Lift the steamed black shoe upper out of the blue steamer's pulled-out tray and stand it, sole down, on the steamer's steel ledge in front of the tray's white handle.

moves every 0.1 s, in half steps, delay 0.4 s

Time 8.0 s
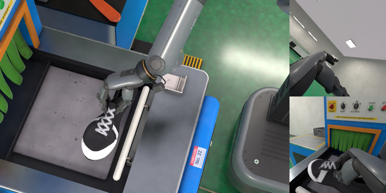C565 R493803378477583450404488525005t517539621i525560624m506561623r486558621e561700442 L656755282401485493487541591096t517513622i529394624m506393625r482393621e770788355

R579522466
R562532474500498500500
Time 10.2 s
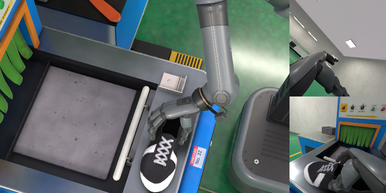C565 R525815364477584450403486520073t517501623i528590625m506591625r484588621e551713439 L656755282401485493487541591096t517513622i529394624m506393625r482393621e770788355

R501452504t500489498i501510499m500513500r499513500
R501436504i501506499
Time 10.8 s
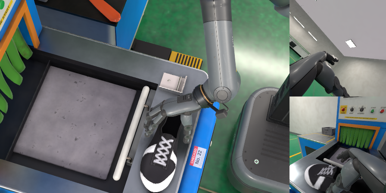C565 R526807365477584450403486520096t517490622i529603624m506605625r482605621e557704442 L655755282401485493487541591096t517513622i529394624m506393625r482393621e770788355

R500432503e537520577
R498446504e510556586
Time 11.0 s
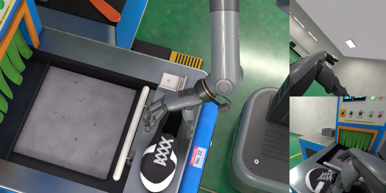C565 R526798365477584450403486520096t517488622i529604624m506607625r482607621e566696444 L656755282401485493487541591096t517513622i529394624m506393625r482393621e770788355

R498468501502498499500e498554562
R500488497e497528524
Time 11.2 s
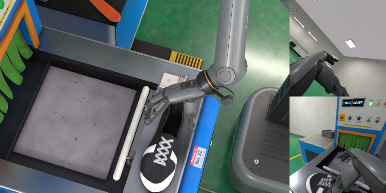C565 R526788366477584450403486520096t517487622i529606623m506607624r482607621e574693450 L656755282401485493487541591096t517513622i529394624m506393625r482393621e770788355

hold
hold
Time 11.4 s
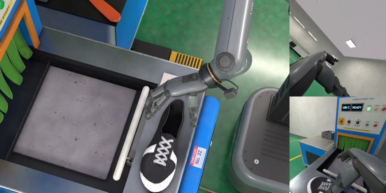C565 R526781366477584450403486521096t517487622i529606623m506607624r482607621e575698460 L656755282401485493487541591096t517513622i529394624m506393625r482393621e770788355

hold
R500500503
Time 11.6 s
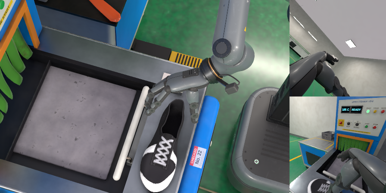C565 R526778367478584450403486520096t517487622i529606623m506607624r482607621e575702463 L655755282401485493488541590096t517513622i529394624m506393625r482393621e770788355

hold
R500500500
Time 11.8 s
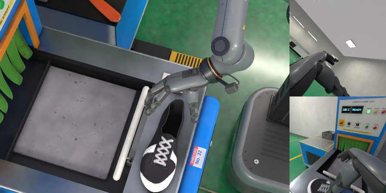C565 R526778366478584451403486520096t517487622i529606623m506607624r482607621e575702463 L656755282401485493488541591096t517513622i529394624m506393625r482393621e770788355

hold
hold
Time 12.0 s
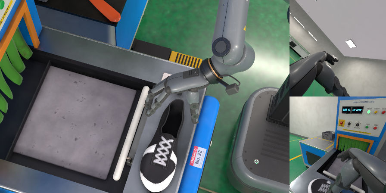C565 R526778367478584451403486520096t517487622i529606623m506607624r482607621e575702463 L656755282401485493487541591096t517513622i529394624m506393625r482393621e770788355

hold
hold
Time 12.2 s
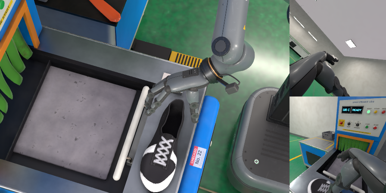C565 R526778367478584450403486520096t517487622i529606623m506607624r482607621e575702463 L656755282401485493487541591096t517513622i529394624m506393625r482393621e770788355

hold
hold
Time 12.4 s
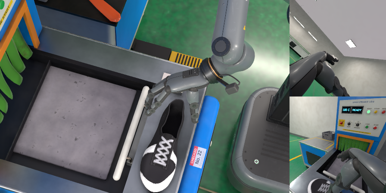C565 R526778366478584451403486520096t517487622i529606623m506607624r482607621e575702463 L656755282401485493487541591096t517513622i529394624m506393625r482393621e770788355

hold
hold
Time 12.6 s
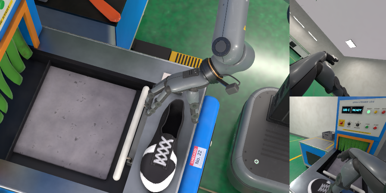C565 R526778367478584451403486520096t517487622i529606623m506607624r482607621e575702463 L656755282401485493487541591096t517513622i529394624m506393625r482393621e770788355

hold
hold
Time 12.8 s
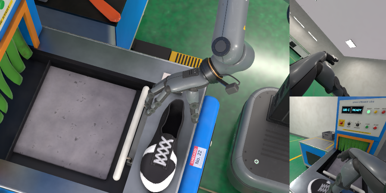C565 R526778367478584450403486520096t517487622i529606623m506607624r482607621e575702463 L656755282401485493487541591096t517513622i529394624m506393625r482393621e770788355

hold
hold
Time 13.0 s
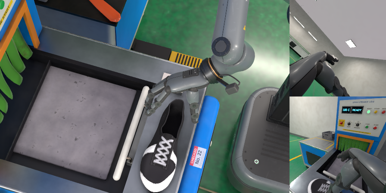C565 R526778367478584451403486520096t517487622i529606623m506607624r482607621e575702463 L656755282401485493487541591096t517513622i529394624m506393625r482393621e770788355

hold
hold
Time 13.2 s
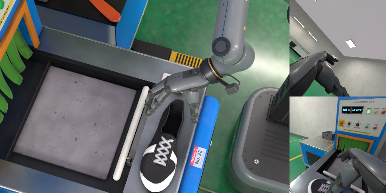C565 R526778367478584451403486520096t517487622i529606623m506607624r482607621e575702463 L656755282401485493487541591096t517513622i529394624m506393625r482393621e770788355

done
